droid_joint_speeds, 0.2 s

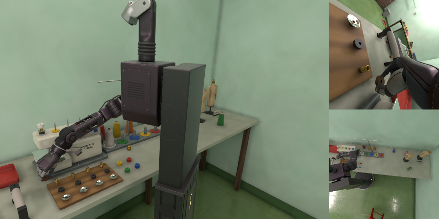R joints 51 6 -91 75 48 -33 -25, 448 168 45, 36 4 -93, -8 100 2, 14, tips 12 20 105, 13 56 105, 6 37 56, -8 34 50, -18 34 45. Torso joints 761. Base. Camera -298 695 625, 34 -89 -30, -93 -37 5

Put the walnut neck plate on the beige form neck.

[-0.17, 0.85, 0.19, 1.32, -0.60, -0.45, 0.56, 1.00, 0.000, 0.000, 0.000, 0.000, 0.000, 0.000, 0.000, 0.000, 0.006, 0.000, 0.000, 0.000, 0.000, 0.000, 0.000, 0.000, 0.000, 0.000, 0.00]
